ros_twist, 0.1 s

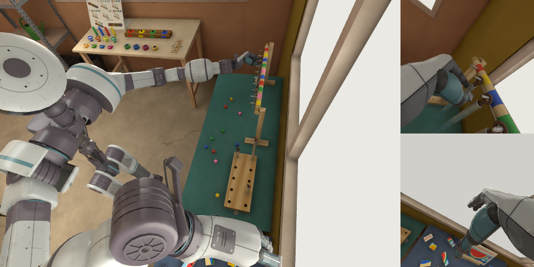R 710 -264 745, 0 0 -100, 100 0 0, 119, tips 21 -14 152, 30 130 154, 6 130 155. L 684 878 278, 94 7 -33, 8 -100 2, 2, tips 21 -41 153, 24 -72 155, 9 -55 79. Base. Camera 717 -313 1253, -24 50 -83, 96 26 -13

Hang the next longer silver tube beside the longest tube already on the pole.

right_twist: {linear: {x: 0.000, y: 0.000, z: 0.000}, angular: {x: 0.00, y: 0.00, z: 0.00}}
right_gripper: {position: 0.119}
right_thumb: {thumb_x: 0.000, thumb_y: 0.000, thumb_z: 0.000}
right_index: {index_x: 0.000, index_y: 0.000, index_z: 0.000}
right_middle: {middle_x: 0.000, middle_y: 0.000, middle_z: 0.000}
left_twist: {linear: {x: 0.004, y: 0.000, z: -0.011}, angular: {x: 0.00, y: 0.00, z: 0.00}}
left_gripper: {position: 0.000}
left_thumb: {thumb_x: 0.000, thumb_y: 0.040, thumb_z: 0.010}
left_index: {index_x: -0.010, index_y: -0.040, index_z: 0.010}
left_middle: {middle_x: 0.000, middle_y: 0.000, middle_z: 0.000}
cmd_vel: {linear: {x: 0.000, y: 0.000}, angular: {z: 0.00}}
